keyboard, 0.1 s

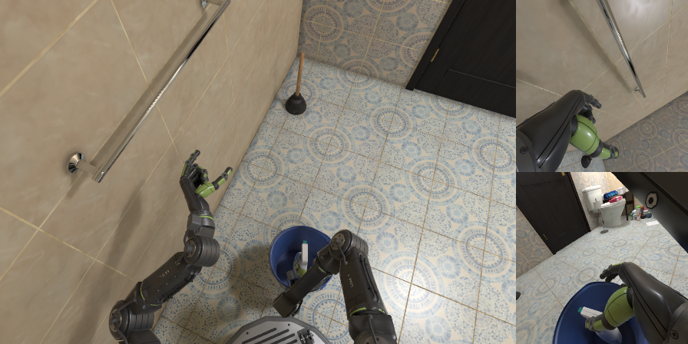R 177 1277 293, 1 61 79, 100 0 -2, 80, tips 15 -1 124, 24 94 125, 6 94 125, -10 40 66, -22 39 59. L -129 734 418, 51 0 86, 86 1 -51, 57, tips 15 2 124, 15 -96 125, 6 -44 74, -10 -40 66, -21 -39 59. Camera 1668, -1 88 47, 100 2 0

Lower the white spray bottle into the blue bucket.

esc
